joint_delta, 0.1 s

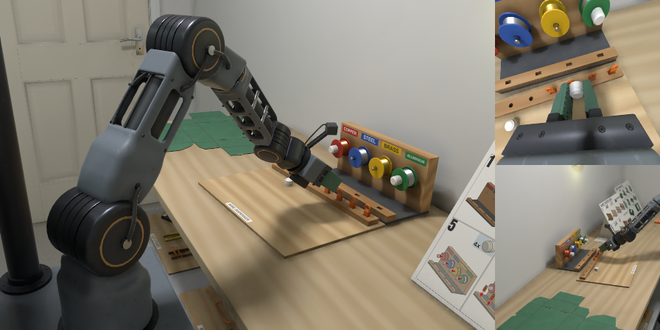R joints -26 31 107 -103 28 -57, 609 175 883, 80 -11 -58, -11 -99 4, 21. Torso joints 402. Base. Camera -4 -639 1314, 40 84 -37, 90 -43 2

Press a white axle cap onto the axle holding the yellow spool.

R517542463303519657479 B500500500
